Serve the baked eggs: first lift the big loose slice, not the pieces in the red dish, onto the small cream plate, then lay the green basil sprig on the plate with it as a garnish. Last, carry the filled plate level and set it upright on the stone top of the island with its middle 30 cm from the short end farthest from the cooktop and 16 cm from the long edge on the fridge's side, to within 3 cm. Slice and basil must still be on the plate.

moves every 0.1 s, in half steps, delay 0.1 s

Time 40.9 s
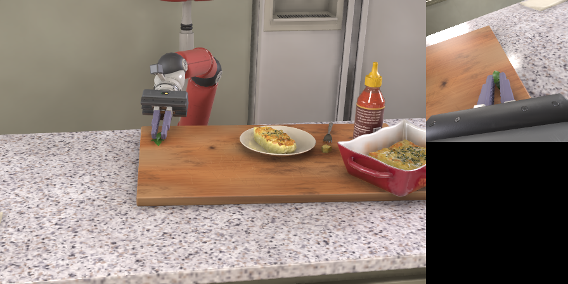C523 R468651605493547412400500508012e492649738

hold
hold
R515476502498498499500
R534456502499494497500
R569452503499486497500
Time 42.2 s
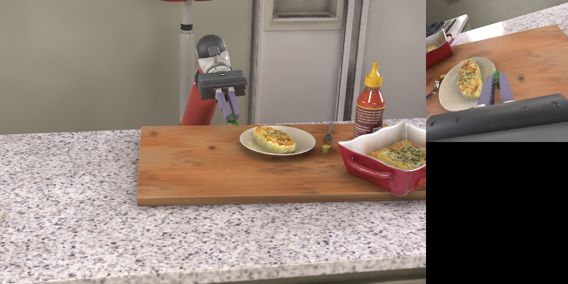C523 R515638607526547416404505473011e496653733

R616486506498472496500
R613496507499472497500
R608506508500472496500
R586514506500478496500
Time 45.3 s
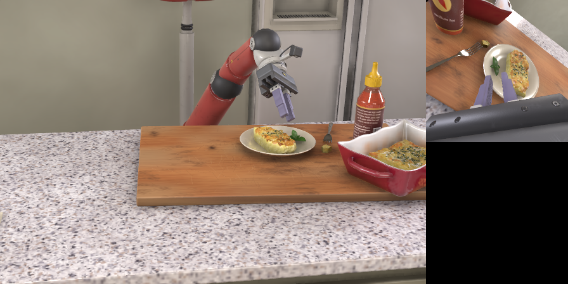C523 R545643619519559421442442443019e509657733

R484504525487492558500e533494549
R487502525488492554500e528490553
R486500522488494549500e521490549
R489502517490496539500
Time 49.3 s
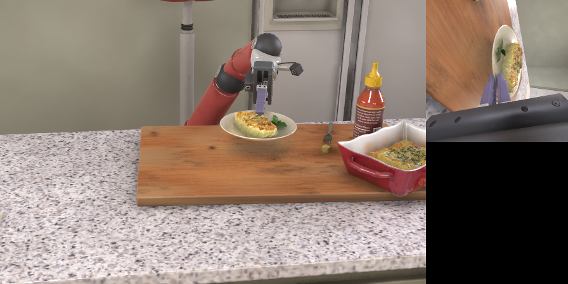C523 R525640616490549414494413451005e512655740

R387498493
R384496494
R387496493
R387498493
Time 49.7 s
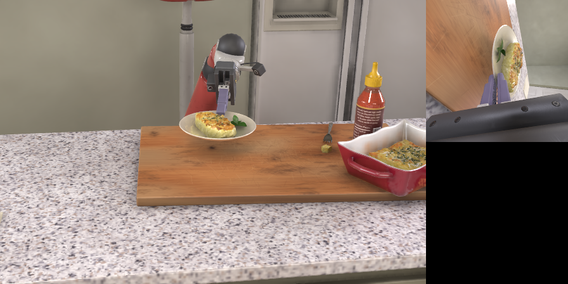C523 R502641615490549413494413452005e502649745

R386496495
R386496495
R388496494
R388498494
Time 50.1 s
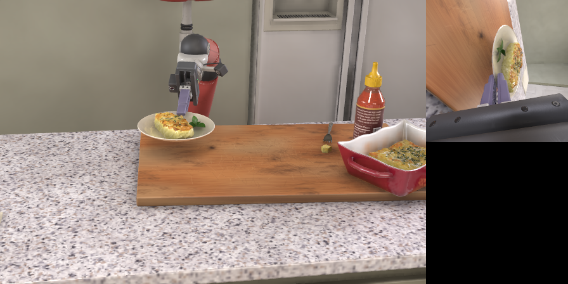C523 R478641613490549413494413452005e492647744

R388496494
R387498496
R388500494496502502500
R390502495
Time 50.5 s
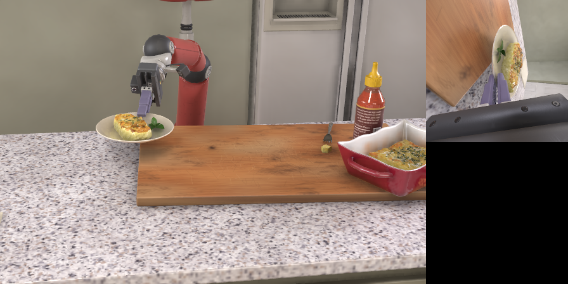C523 R455642611490549413494413452005e484647740

R391506493
R393508494
R393510494
R394510495
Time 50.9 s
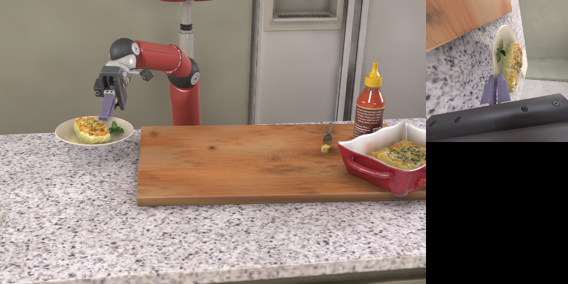C523 R432644610489548413494412452005e475649734

R397512495
R408512497
R428508498
R455502500
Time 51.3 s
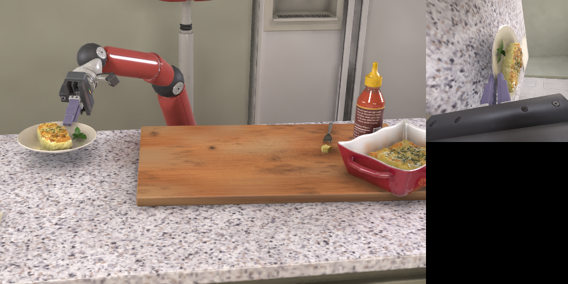C523 R412648608489548413494413452005e464654726

R481498500
R497496501496500500500
hold
hold
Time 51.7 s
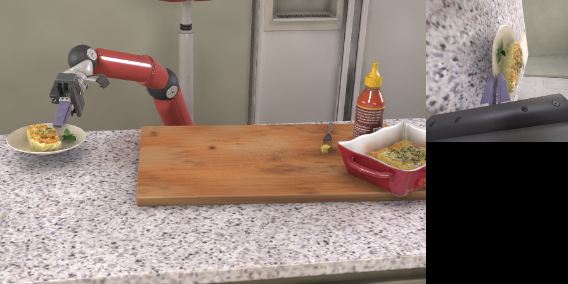C523 R408648608489548413494412452005e460656724

R501512503500500500500
R501530503503500499500
R501534503
R501526503500500500500
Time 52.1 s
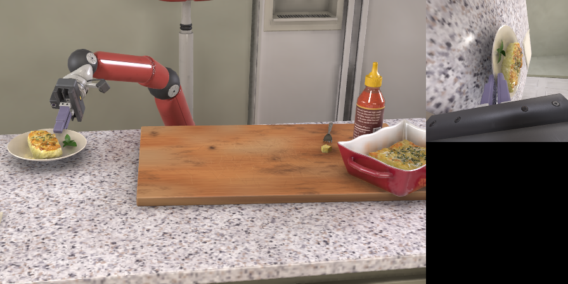C523 R408653608489550414494413450005e461656725

R502512504
hold
hold
hold
R500500500503498499510
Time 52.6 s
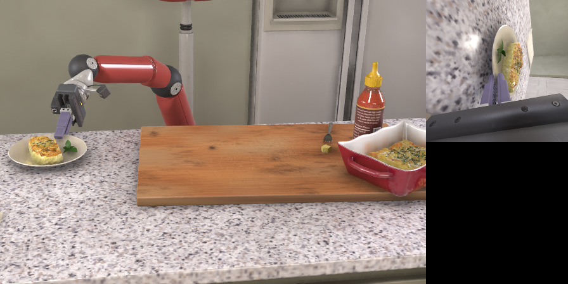C523 R408656608489550414493413450005e462655726

R500500500502498501509
R499500502500500500500
hold
R503490514500500500508
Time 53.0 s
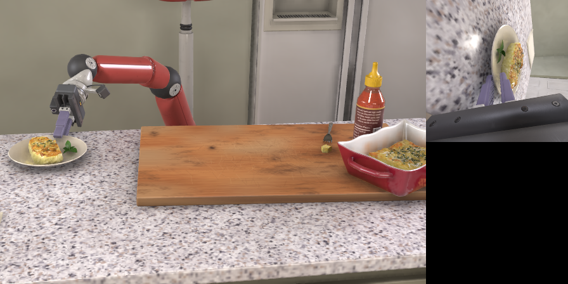C523 R408656608490551414494414450014e462655725

R505476534
R507454556500500500540
R508432566
R507428561500500500539
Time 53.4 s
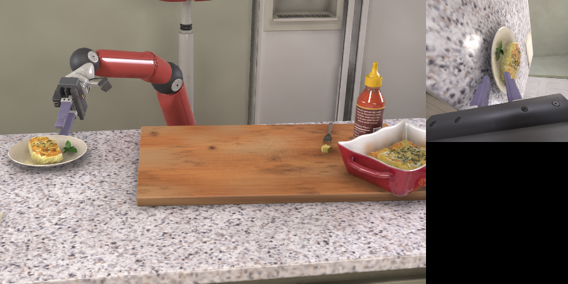C523 R408651614490551414494414450036e463652730

R505440545
R504462528
hold
R501494506
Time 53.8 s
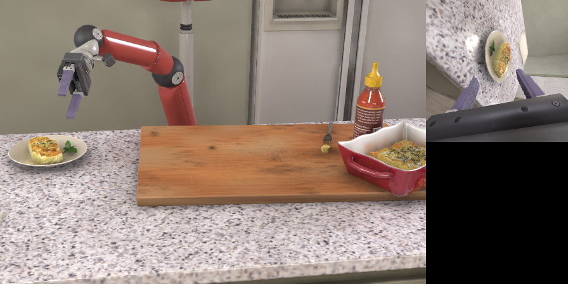C523 R410639624490551414494414450075e463649735

hold
hold
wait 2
R503498502
hold
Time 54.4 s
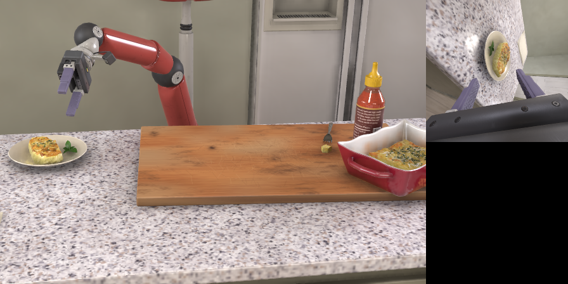C523 R410639624490551414494414450075e463649735

R503498502
R502498501
hold
hold
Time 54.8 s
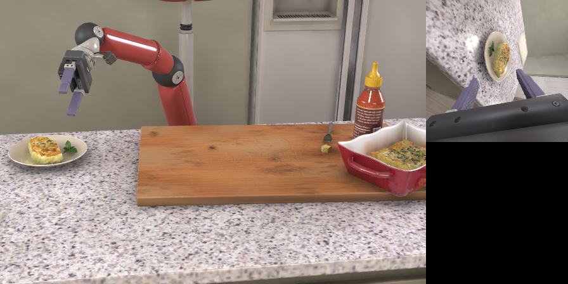C523 R410639624490551414494414450075e463649736

hold
hold
hold
hold
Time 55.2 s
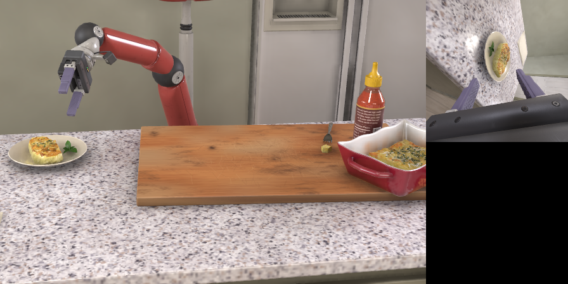C523 R410639624490551414494414450075e463649736

done
